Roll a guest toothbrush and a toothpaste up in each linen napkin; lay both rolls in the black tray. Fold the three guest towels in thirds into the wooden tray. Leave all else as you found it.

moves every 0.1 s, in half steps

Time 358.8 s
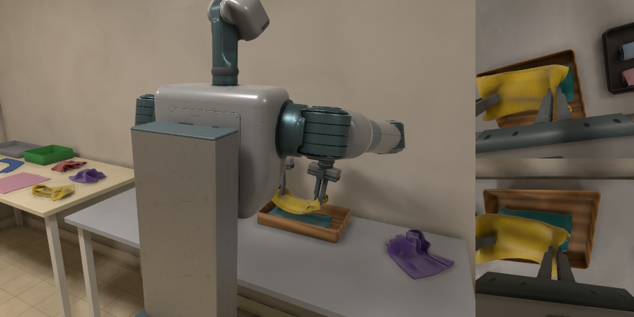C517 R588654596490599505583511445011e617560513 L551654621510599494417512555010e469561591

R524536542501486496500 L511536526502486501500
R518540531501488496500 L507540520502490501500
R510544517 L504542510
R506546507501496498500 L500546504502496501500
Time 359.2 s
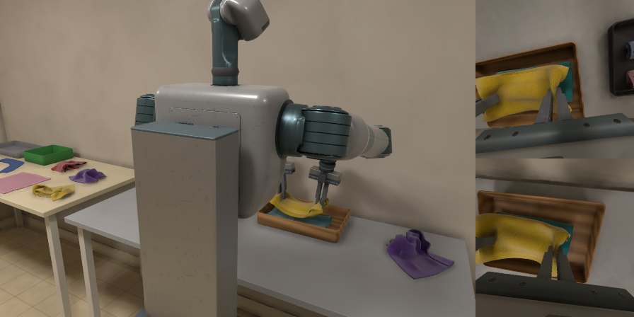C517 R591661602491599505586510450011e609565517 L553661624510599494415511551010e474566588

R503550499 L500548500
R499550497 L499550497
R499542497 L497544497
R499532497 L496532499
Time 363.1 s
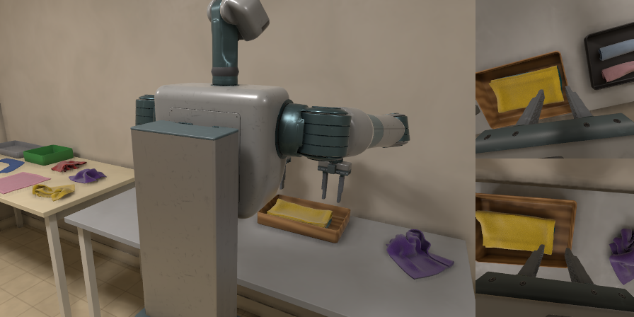C517 R602647591500600501583501444054e620553511 L544645624502600500419502559055e466553593

R577462403498522499500 L449446460501532503500
R577470403498522499500 L451452461501532503500
R575476407498520499500 L453462462499532502500
R572482410498520499497 L457466462498532499500
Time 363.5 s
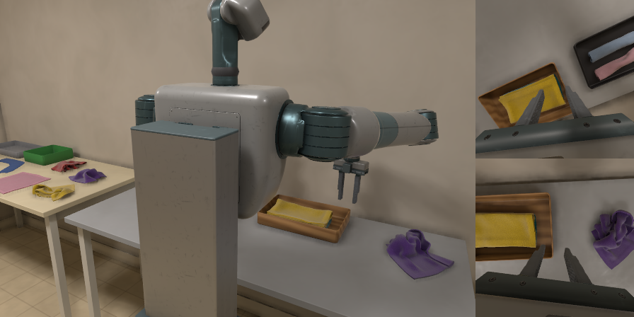C517 R615642576500600500576500435050e633548497 L536637618501600501431500572055e456547596

R575486409500520500500 L460472460497532497500
R577490403500520500500e552486413 L460474460497532492500
R582490401500522500500 L461476457496532490500
R583490399500522500497 L461478457494534489500
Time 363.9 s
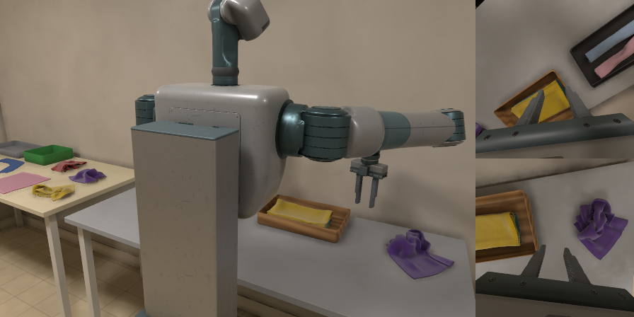C517 R628640562500600500568500427047e643546481 L530633612504600499445503583055e445545597

R582490401498522499500 L461480457494534487500
R579492404498520499500 L464482460493532486500
R571494414498518499500 L468484462494528487500
R562496424500516500496 L472486467494524487500
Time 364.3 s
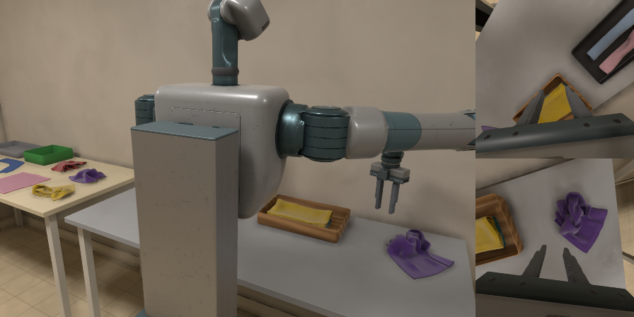C517 R641639547501600500559499419044e649545466 L524630606511599495461509592055e434544597

R548496439500512500500 L477488471496520490500
R535496454500510500500 L482492480497514492500
R522496472 L488494487498510495500
hold
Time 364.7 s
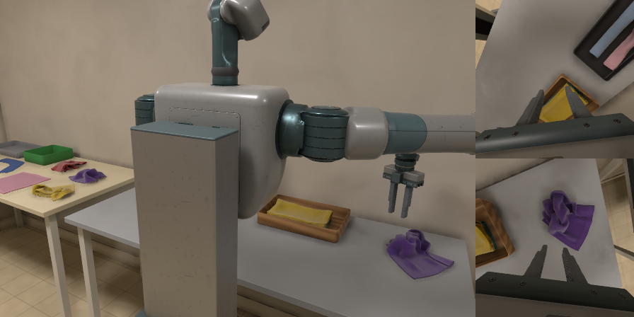C517 R648639538500600500554500416040e651544457 L521629602515599492470512595055e428545596

R502498494
hold
hold
hold
hold
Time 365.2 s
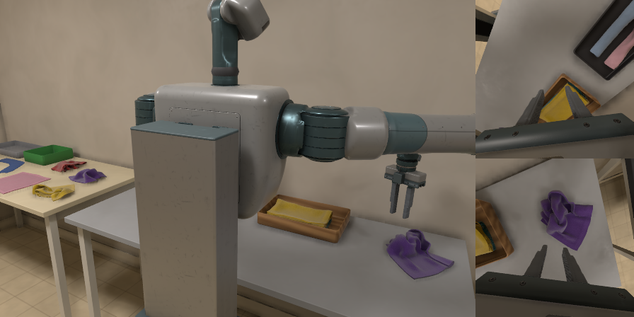C517 R649639538500600500554500416040e651544456 L521628602515598491472513595055e428545596

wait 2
R499500497500504500500
R498502493500506500500
R501508486500514500500 L496498499
R505512476500520500500
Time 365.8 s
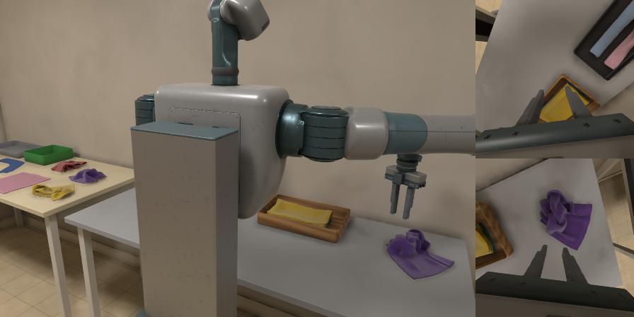C517 R649639537500600500551500414040e652545456 L521628602515598491472513595055e428545596

R508518469500528500500e503504488
R510522463500532500500
R514528460500538500500
R514530458500540500500
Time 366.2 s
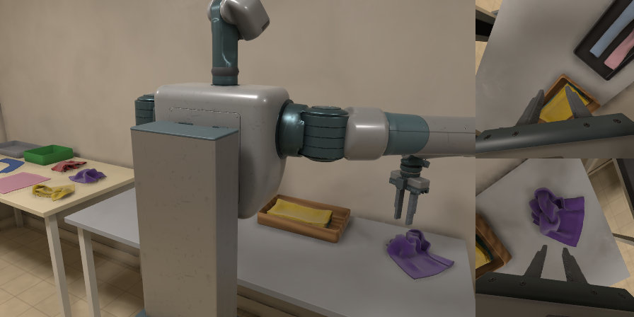C517 R651643532500600500536500407040e652545452 L521628602515598491472513595055e428545596

R514534454500544500500
R514536454500546500500
R513538456500546500500
R513540456500546500500
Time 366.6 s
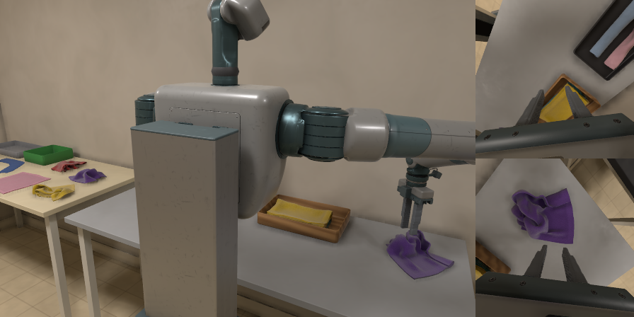C517 R653649525500600499512499401040e653548447 L521628602515598491472513595055e428545596

R511540461500544500500
R508540462500542500500
R509544467500540500500
R505550470500540500500
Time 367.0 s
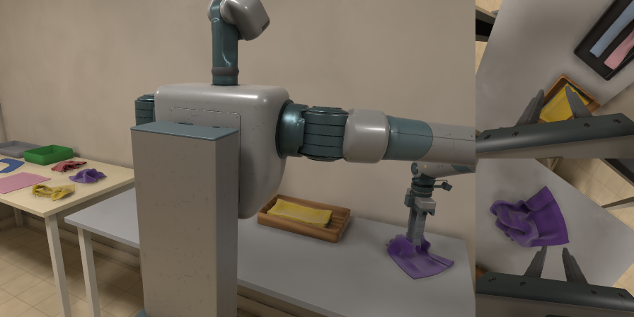C517 R655656519499600499487499401040e653551443 L521628602515598491472513595055e428545596

R505556472500542500500
R505562472501542498500e497526503
R506562474501542498500e496526505
R503560475501538498500e496524509
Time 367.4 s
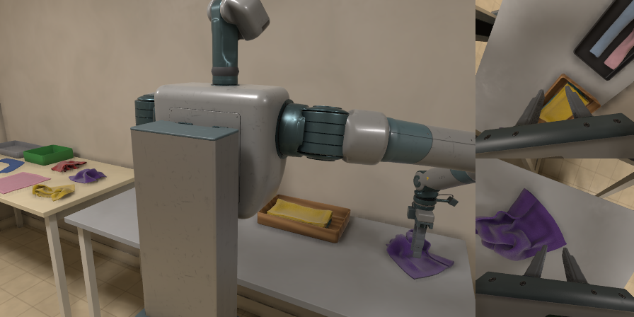C517 R657666515500600499465499406040e653555442 L521628602515598491472513595055e428545596

R503550482500530500500
R501538486500522500500
hold
R498508495
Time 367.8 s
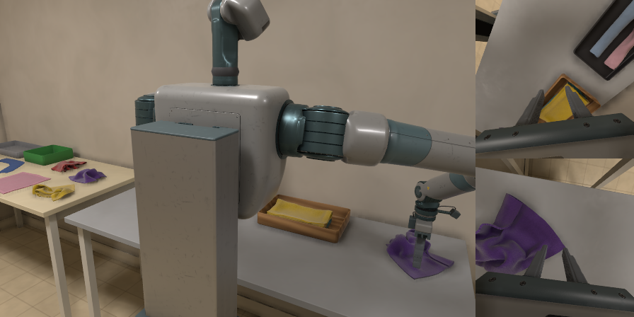C517 R657673512499600499452499412040e652558442 L521628602515598491472513595055e428545596

hold
R496498499500502500500
R498498499
hold
hold
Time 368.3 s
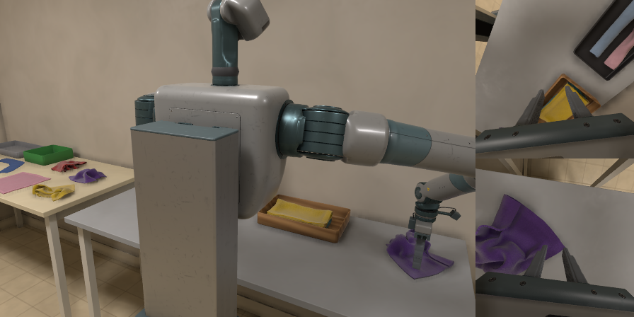C517 R657674512499600499450499413040e652558442 L521628602515598491472513595055e428545596

R498506499
R498518499
R496532499
R499542497
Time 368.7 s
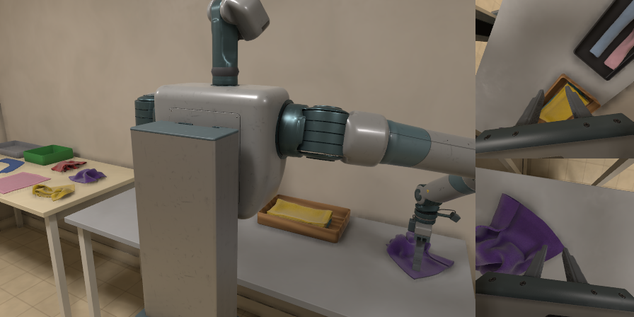C517 R657676512499600499450499413040e652559443 L521628602515598492472513595055e428545596

R499542497
R499536497
R496522499
hold
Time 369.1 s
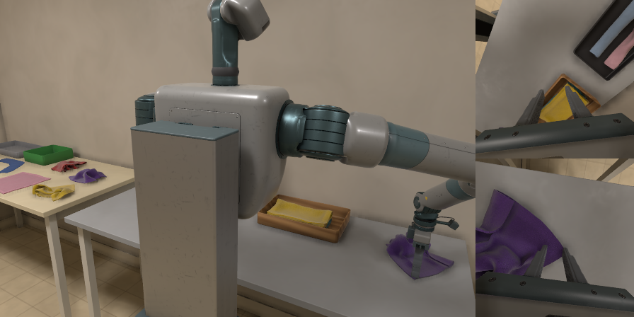C517 R657683512499600499450499413040e651563445 L521628602515598491472513595055e428545596

hold
hold
hold
R497502501
R499502502500500500494
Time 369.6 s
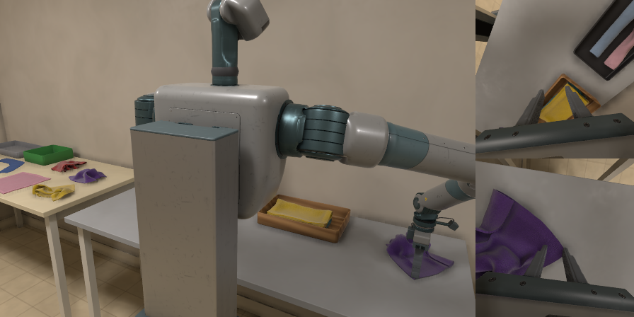C517 R657683512499600500450499413040e651563445 L521628602515598491472513595055e428545596

hold
R499502502500500500497
R499502502
R499502502500500500495
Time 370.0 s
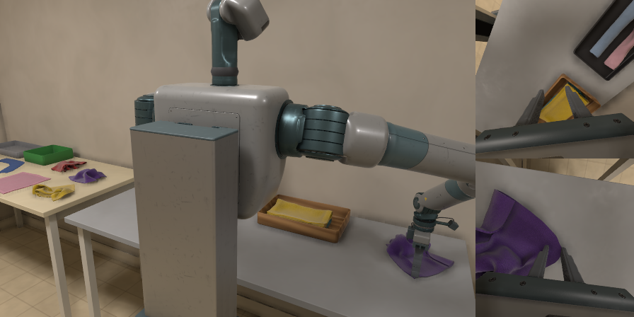C517 R658683513500600500450500413027e651563446 L521628602515598491472513595055e428545596

R500502504
R499502502500500500497
R501502503
R499502502500500500495
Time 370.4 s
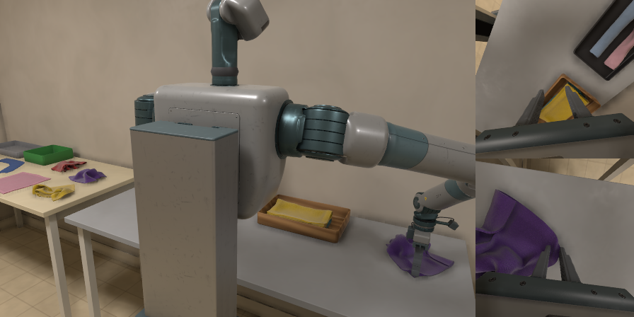C517 R658683513500600500450500413019e651563446 L521628602515598491472513595055e428545596

R500502504
R499502502500500500497
R500502504
R499502502500500500495
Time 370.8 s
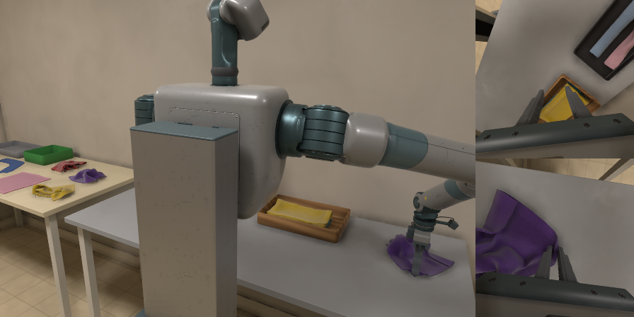C517 R658683514500600500450500413011e651563446 L521628602515598491472513595055e428545596

R499502502
R499502502
R499502502500500500497
hold
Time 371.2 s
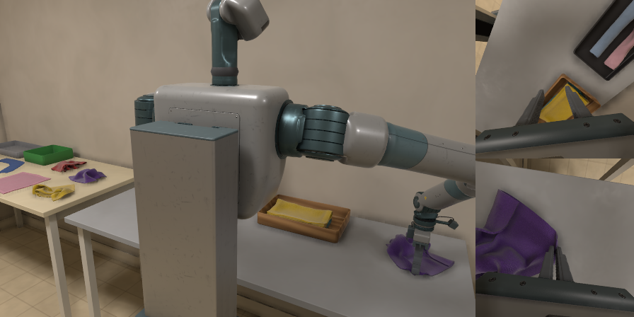C517 R659683514499600500450499413007e651563447 L521628602515598491472513595055e428545596

hold
R498502499500500500497
hold
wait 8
R497484501 L497498497501502498500
